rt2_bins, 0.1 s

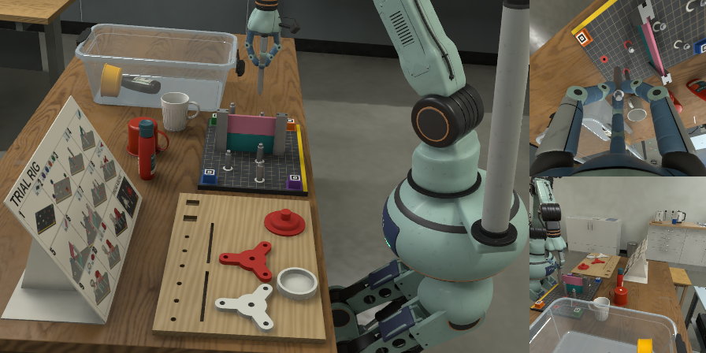R 366 -378 240, 0 1 -100, 86 50 0, 10, tips 0 -12 146, 12 7 146, -12 7 146. Base. Camera 416 1236 862, -5 -85 -52, -100 0 8

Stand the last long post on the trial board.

0 126 118 113 128 128 128 255 128 128 128 128 128 128 128 128 128 128 128 128
